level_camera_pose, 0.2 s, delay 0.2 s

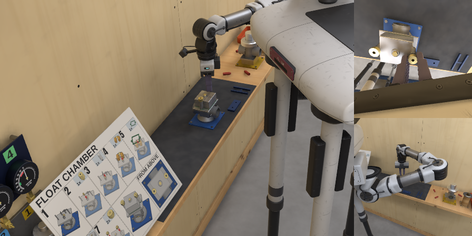R 29 881 1418, 1 100 0, 7 0 100, 17. Base. Camera 1004, -6 58 81, 100 10 0
R507720605501600500507500600017 B500500500

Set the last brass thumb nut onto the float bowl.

R507720605500600500587500550000
